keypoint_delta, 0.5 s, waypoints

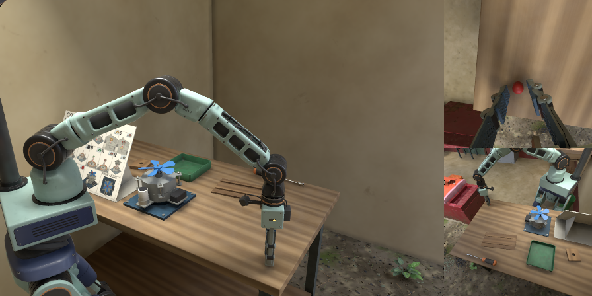R 139 712 869, 0 100 0, 10 0 100, 37. Base. Camera 742, 0 39 92, 100 0 0

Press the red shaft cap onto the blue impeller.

R500506499501500502501499502 B500499500
